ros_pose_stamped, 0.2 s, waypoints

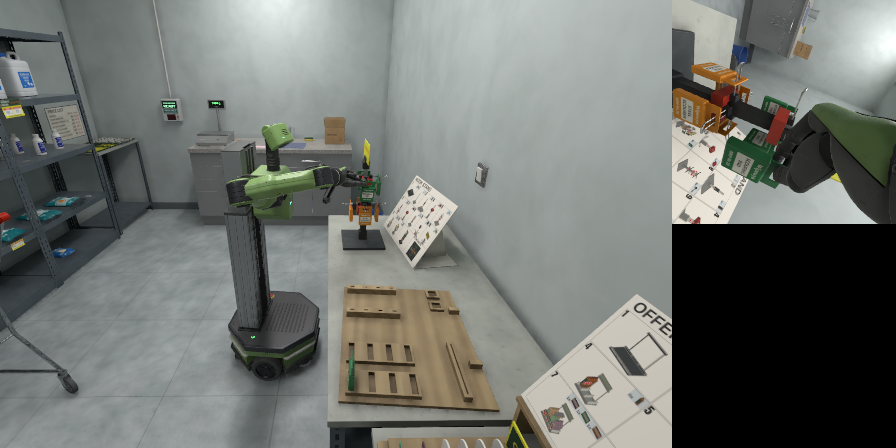R 479 -262 1171, 91 32 -27, -33 94 1, 0, tips 15 38 124, 24 52 125, 7 51 125, -10 43 56. Base. Camera 481 -1553 1579, -7 91 -42, 100 9 1
pose: {position: {x: 0.4792, y: -0.2617, z: 1.1709}, orientation: {x: -0.129, y: 0.786, z: 0.107, w: 0.595}}
gripper: {position: 0.0000}
thumb: {thumb_x: 0.0147, thumb_y: 0.0381, thumb_z: 0.1236}
index: {index_x: 0.0236, index_y: 0.0520, index_z: 0.1253}
middle: {middle_x: 0.0067, middle_y: 0.0510, middle_z: 0.1248}
ring: {ring_x: -0.0100, ring_y: 0.0429, ring_z: 0.0557}
base: {forward: 0.0000, left: 0.0000, turn_left: 0.000}

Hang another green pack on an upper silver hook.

pose: {position: {x: 0.4765, y: -0.2514, z: 1.1713}, orientation: {x: -0.120, y: 0.795, z: 0.090, w: 0.588}}
thumb: {thumb_x: 0.0143, thumb_y: 0.0461, thumb_z: 0.1208}
index: {index_x: 0.0228, index_y: 0.0504, index_z: 0.1247}
middle: {middle_x: 0.0057, middle_y: 0.0444, middle_z: 0.1217}
ring: {ring_x: -0.0099, ring_y: 0.0429, ring_z: 0.0557}
